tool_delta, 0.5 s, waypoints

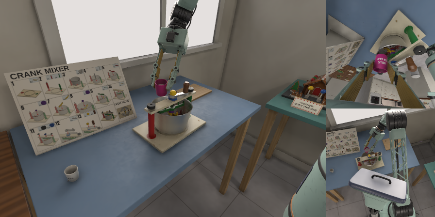R 4 296 711, -23 75 -62, 94 1 -33, 52. Base. Camera 488, 2 51 86, 100 -3 0

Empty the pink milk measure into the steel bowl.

R525511499498501499495 B500500500
